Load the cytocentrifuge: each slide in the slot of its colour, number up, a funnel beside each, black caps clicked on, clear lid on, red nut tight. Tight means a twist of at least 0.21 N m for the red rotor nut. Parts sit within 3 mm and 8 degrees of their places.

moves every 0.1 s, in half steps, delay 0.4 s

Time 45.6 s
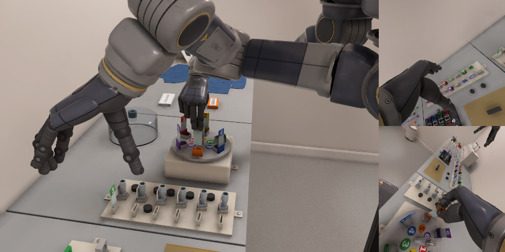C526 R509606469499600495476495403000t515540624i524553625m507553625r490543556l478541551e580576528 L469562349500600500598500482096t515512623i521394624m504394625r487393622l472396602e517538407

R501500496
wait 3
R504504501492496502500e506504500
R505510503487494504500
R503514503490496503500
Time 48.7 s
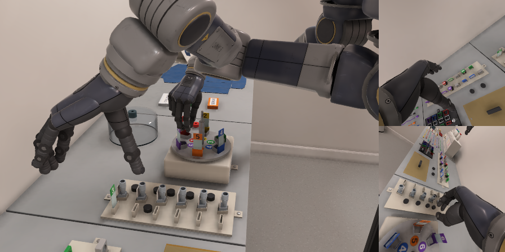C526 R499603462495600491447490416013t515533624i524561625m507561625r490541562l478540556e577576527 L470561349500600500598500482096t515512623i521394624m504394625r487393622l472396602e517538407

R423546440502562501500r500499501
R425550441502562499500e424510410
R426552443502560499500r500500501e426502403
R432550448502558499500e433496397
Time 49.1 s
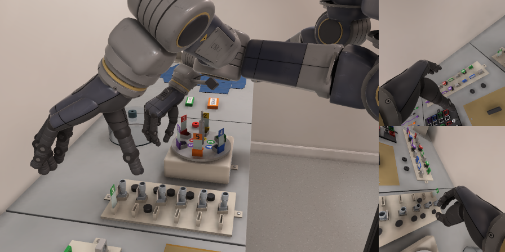C526 R481608448494600495415492447014t515532624i524561625m507561625r490541565l478540558e561577518 L469562349500600500598500482096t515512623i521394624m504394625r487393622l472396602e517538407

R440550454502554499500e443492396
R456542465502542499500
R475536480500528500500
R489532493501514502500
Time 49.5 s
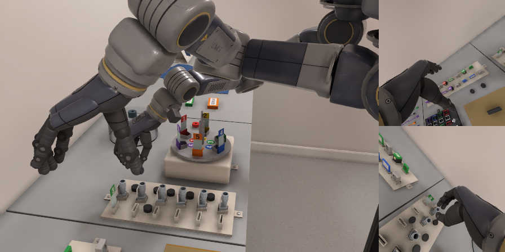C526 R464618435494600499401494490014t515532624i524561625m507561625r490540566l479540559e545579499 L469562349500600500598500482096t515512623i521394624m504394625r487393622l472396602e517538407

R500532500
R503520503
hold
hold
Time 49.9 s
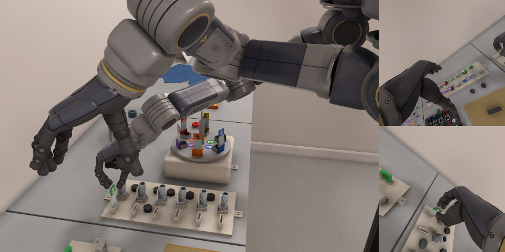C526 R454628427495600501402495521014t515532624i524561625m507561625r490540566l479540559e536578481 L469562349500600500598500482096t515512623i521394624m504394625r487393622l472396602e517538407

hold
hold
hold
R505498503
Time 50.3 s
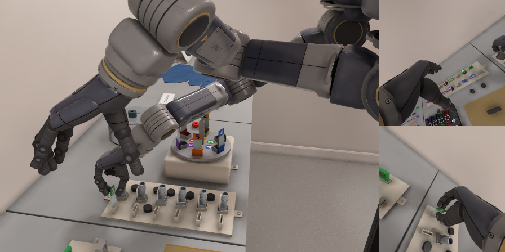C526 R454632427494600501403494523014t515532624i524561625m507561625r490540566l479540559e536579479 L469562349500600500598500482096t515512623i521394624m504394625r487393622l472396602e517538407

hold
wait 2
R497500505t500503500i500496500m499496500
R495502506
R497500505t500503500m500496500
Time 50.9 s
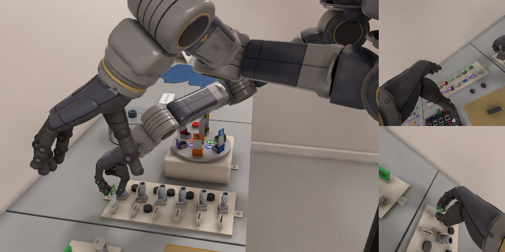C526 R454632427494600501403494523014t515532624i524561625m507561625r490540566l479540559e537579479 L469562349500600500598500482096t515512623i521394624m504394625r487393622l472396602e517538407

Rt500503500i500496500m500496500
Ri500496500m500496500
Rt500503500i500496500m500495500
Rt500503500i500496500m500495500
Rt500503500i500496500
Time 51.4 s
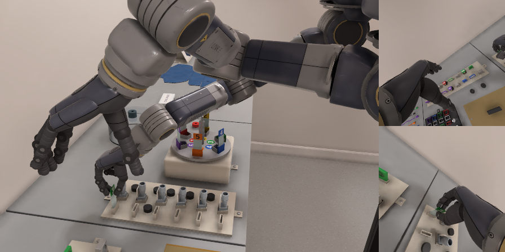C526 R453633428495600501403494523007t515535624i524558625m506558625r490540566l479540559e536579479 L469562349500600500598500482096t515512623i521394624m504394625r487393622l472396602e517538407

Rt500502499i499500500m500499499
R502496499t501507498i499499499m500498498r500500498l500500499
R502480499t501512496i499497498m499496497r500500497l500500497
R505458503i499496498m499495497
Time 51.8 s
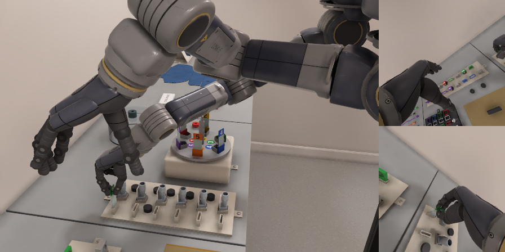C526 R453632428494600501403494523000t515537624i524553625m506553625r490540566l479540559e536579479 L469562349500600500598500482096t515512623i521394624m504394625r487393622l472396602e517538407

R514432510500494500500t501511496i499495498m499493497r500500497e496482528
R528414523500490500500r500500497l501501498e501480546
R550412539500488500500i499494498l501501498e516490564
R567418555500486500500r500500497l501501498e532500576
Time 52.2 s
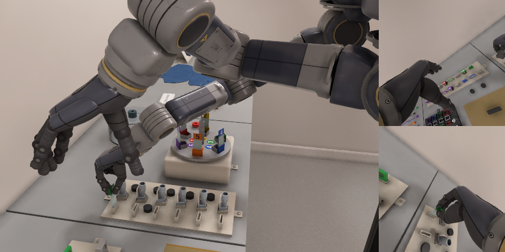C526 R453631428494600501403494523000t515539624i523552625m506553625r490540564l479540558e536579479 L469562349500600500598500482096t515512623i521394624m504394625r487393622l472396602e517538407

R579428566499484498500l500500498e546506580
R586440570499484498500m500495497r500501497l500500498e556506579
R589450573501484498500e563508577
R592456574501484498500r500501498l500501498e572510570
